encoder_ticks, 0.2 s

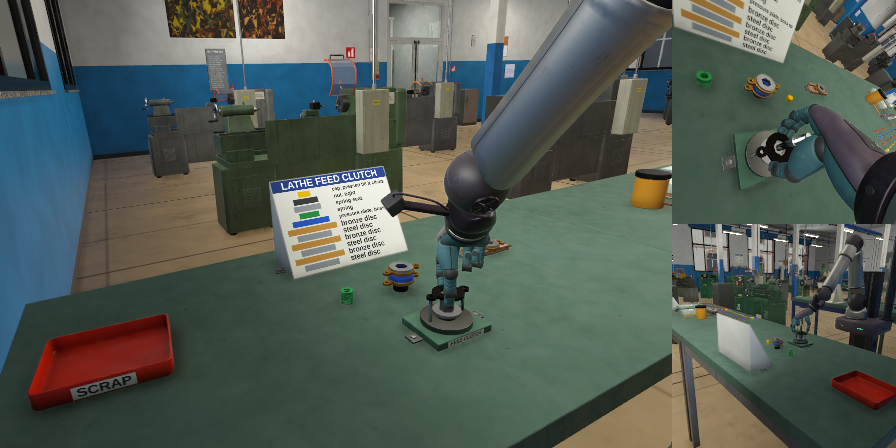R joints 1 19 -3 121 -69 24 102, 494 -88 70, 1 0 -100, 73 -69 1, 44, tips 15 15 124, 24 74 125, 7 75 125, -10 42 56, -22 42 51. Torso joints 680. Base. Camera 73 385 395, 80 -50 -32, -54 -84 -3
2055,2267,2012,3428,1261,2316,3205,44,15,15,124,24,74,125,7,75,125,-10,42,56,-22,42,51,680,0,0,2048

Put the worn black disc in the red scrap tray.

2066,2253,2025,3423,1298,2329,3161,30,16,36,120,23,63,123,6,65,122,-11,42,56,-22,42,51,680,0,0,2048
